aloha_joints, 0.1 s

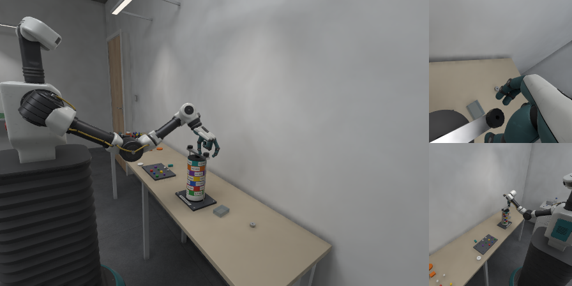R joints 53 2 71 -27 -97 39, 623 -325 293, 0 -1 -100, 63 -77 0, 56, tips 15 11 124, 24 83 125, 6 81 125, -10 40 59, -22 40 53. Torso joints 405. Base. Camera 57 -1110 609, 59 76 -26, 80 -60 7
[0.929, 0.032, 1.247, -0.467, -1.698, 0.689, 0.58, 0.015, 0.011, 0.124, 0.024, 0.083, 0.125, 0.006, 0.081, 0.125, -0.010, 0.040, 0.059, -0.022, 0.040, 0.053, 0.405, 0.000, 0.000, 0.000]

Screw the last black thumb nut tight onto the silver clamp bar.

[0.975, 0.052, 1.151, -0.422, -1.630, 0.663, 0.61, 0.015, 0.010, 0.124, 0.024, 0.083, 0.125, 0.006, 0.083, 0.125, -0.010, 0.041, 0.062, -0.022, 0.039, 0.059, 0.405, 0.000, 0.000, 0.000]
